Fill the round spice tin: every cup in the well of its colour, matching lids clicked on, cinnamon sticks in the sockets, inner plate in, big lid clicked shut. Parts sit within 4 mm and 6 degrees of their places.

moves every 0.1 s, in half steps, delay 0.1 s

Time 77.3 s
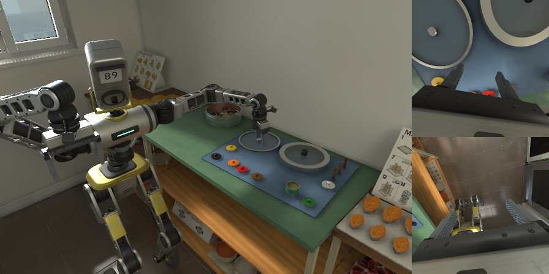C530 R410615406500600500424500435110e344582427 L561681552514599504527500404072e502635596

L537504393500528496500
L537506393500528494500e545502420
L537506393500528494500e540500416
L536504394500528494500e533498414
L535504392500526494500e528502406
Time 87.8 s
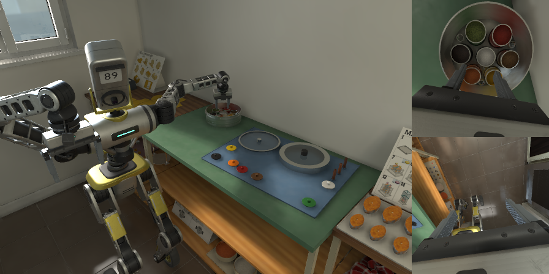C530 R410615406500600500424500435110e344582427 L517683663498598521600500509061e452637622

L533508388494512500473
L533508386491512499500e510514498
L526508387492512501500e516514497
L524506386494514500500e524514496
L521506385494514500500
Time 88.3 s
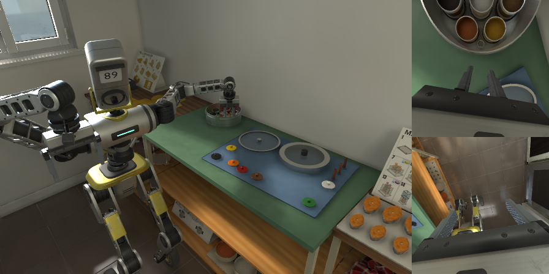C530 R410615406500600500424500435110e344582427 L526685630500599515600500496034e455639621

L518506384494512500500
L512506384492512501500
L510506385492514501500e538482493
L506506385494514500500e543484488
Re500500500 L503506384494512500500e547496487
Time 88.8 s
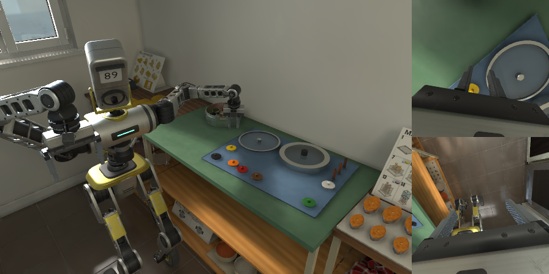C530 R410615406500600500424500435110e344582427 L530686602501599510599500485034e463638620

L499506383494512500500e551500483
L495508385494512502500e556506479
L493504386492512501500
L490506385492512501500
L487508386494512502500
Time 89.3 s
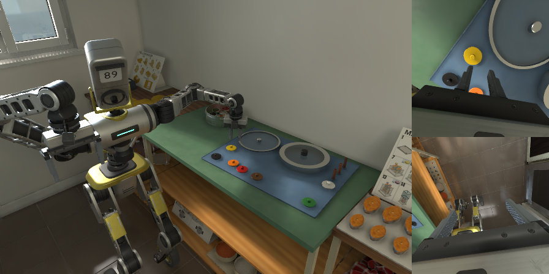C530 R410615406500600500424500435110e344581426 L530688567501600505596500473034e477638615

L485512391494512502500
L484516411494510502500
L487522438496508502500
L494522466
L498516486
